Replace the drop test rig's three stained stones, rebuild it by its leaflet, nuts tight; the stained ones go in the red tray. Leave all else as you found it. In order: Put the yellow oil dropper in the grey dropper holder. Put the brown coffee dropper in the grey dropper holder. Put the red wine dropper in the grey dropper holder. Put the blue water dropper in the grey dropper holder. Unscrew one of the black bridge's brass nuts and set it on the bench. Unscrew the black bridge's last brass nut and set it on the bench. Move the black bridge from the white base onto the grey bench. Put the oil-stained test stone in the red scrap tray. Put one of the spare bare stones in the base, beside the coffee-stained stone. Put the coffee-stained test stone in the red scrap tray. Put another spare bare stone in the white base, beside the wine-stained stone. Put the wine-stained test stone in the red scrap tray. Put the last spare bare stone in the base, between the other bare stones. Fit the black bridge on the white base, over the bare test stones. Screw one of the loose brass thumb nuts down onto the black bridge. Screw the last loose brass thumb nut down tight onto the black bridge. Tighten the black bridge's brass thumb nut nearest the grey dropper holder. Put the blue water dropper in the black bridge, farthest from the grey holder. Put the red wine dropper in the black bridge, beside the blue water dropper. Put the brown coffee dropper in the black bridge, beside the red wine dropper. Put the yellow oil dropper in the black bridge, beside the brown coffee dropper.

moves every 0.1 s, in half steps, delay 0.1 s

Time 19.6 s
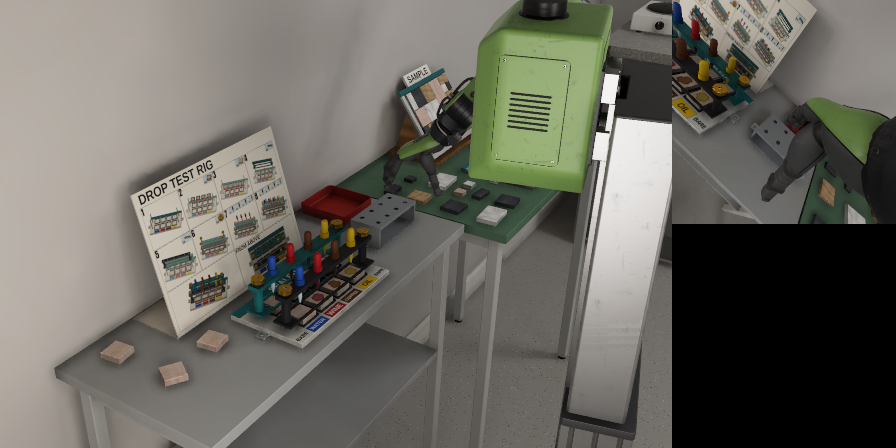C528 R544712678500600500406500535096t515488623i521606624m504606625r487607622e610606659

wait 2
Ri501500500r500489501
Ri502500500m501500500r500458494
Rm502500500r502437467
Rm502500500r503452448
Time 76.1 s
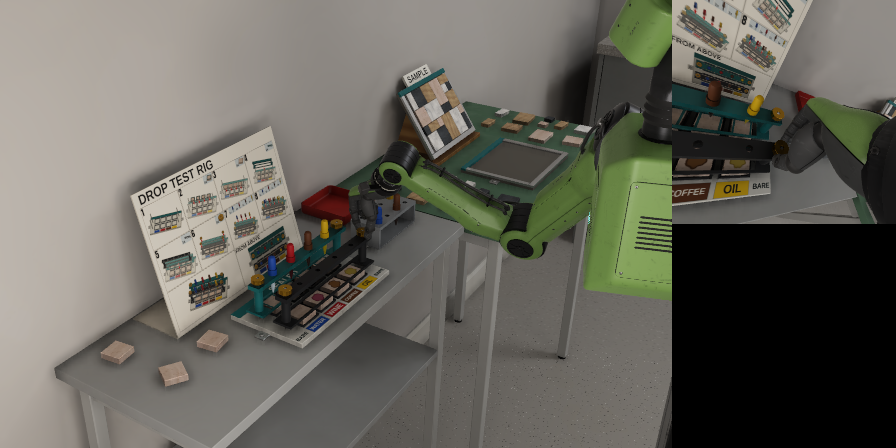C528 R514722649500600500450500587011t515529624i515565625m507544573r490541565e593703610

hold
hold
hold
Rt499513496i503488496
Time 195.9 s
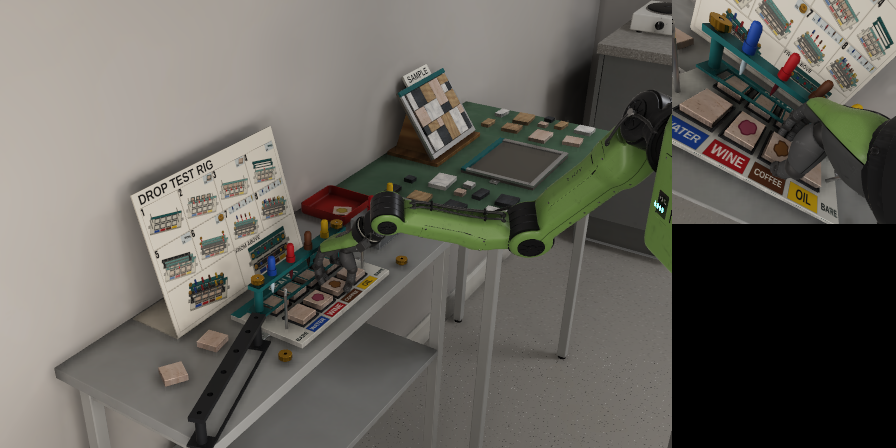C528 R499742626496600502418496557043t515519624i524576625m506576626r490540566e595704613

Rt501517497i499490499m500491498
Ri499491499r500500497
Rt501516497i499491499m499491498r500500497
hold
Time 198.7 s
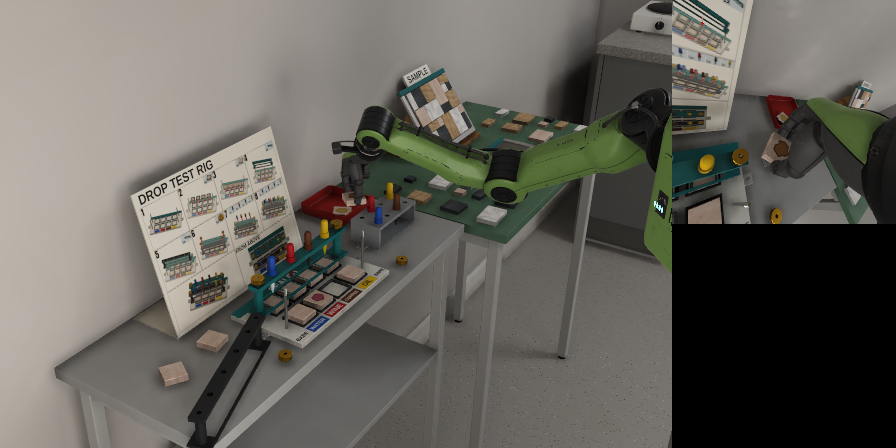C528 R510710666500600500477500597039t515520624i523574625m506574625r490543556e586684632

hold
hold
B503500494
B511500480
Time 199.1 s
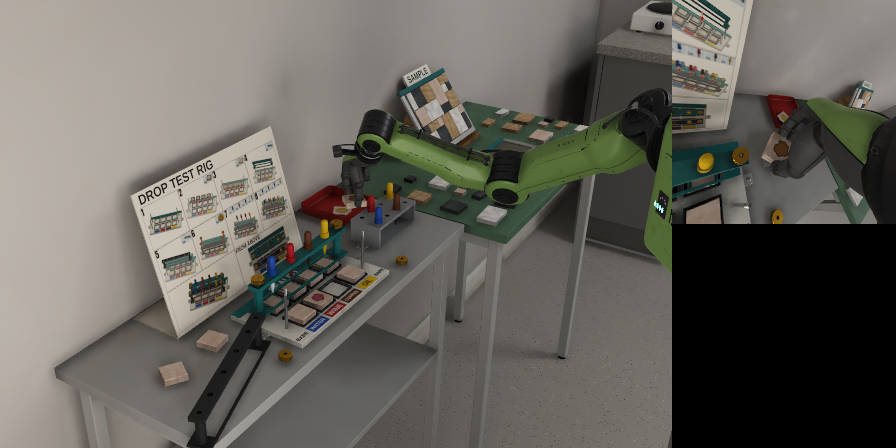C528 R510711667500600500477500597039t515520624i523574625m506574625r490543556e587684632

R500500500500500500500 B521499461
R498502502 B530499445
R498504504 B535498437
B535498437
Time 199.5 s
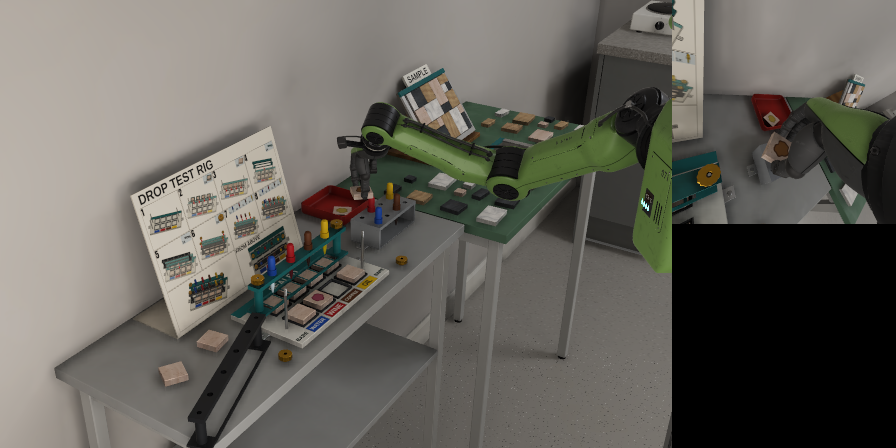C528 R516711679500600500486500599039t515520624i523574625m506574625r490543556e589684638

B531498444
B523499460
R502496498 B513500479
R500496496 B509500493
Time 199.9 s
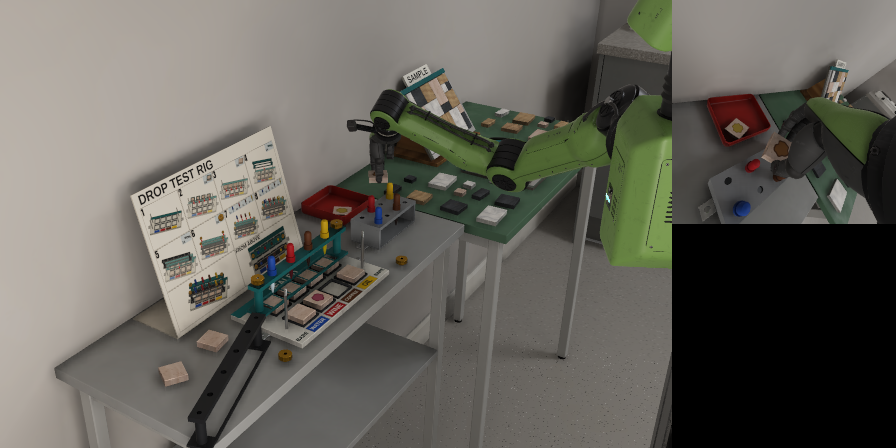C528 R526711701500600500502500600039t515520624i523574625m506574625r490543556e592684648

R500496494 B516500497
B531500495
B546500493
Rt500516496m500493498 B556499491
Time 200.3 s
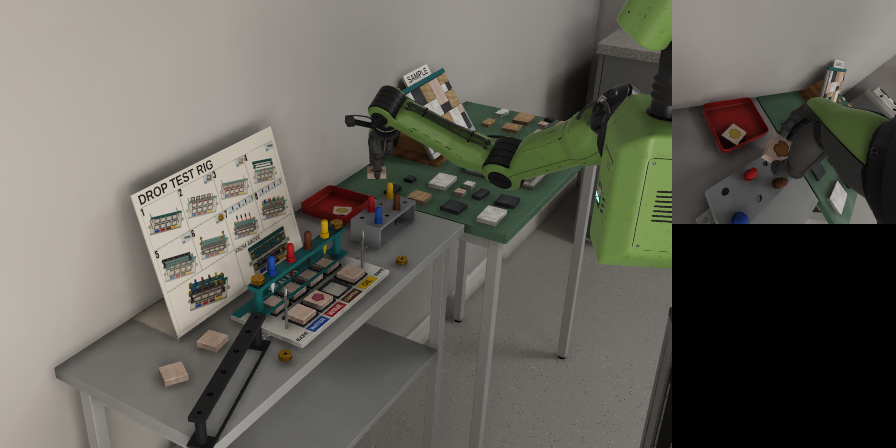C528 R523710703499600500504500600039t515520624i523574625m506574625r490543556e587684649

B561499489
B561499490
B555499492
B545500493
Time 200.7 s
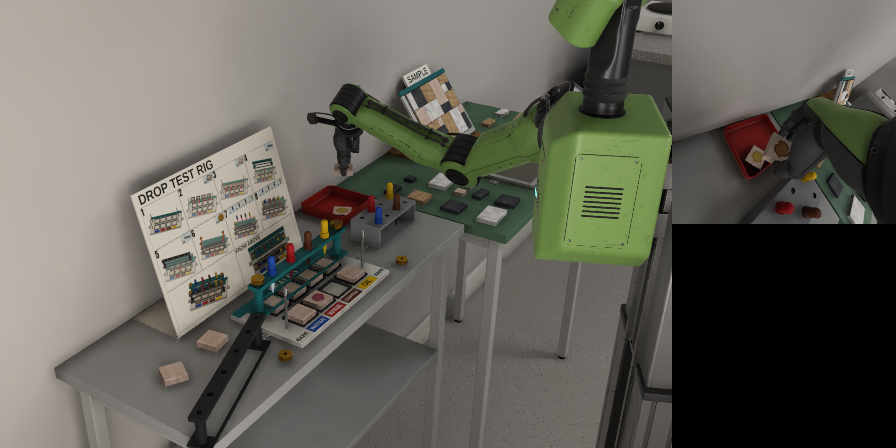C528 R502711710500600500506500600039t514520624i523574625m506574625r490543556e566684654

B531500495
B516500497
hold
Rt502517497
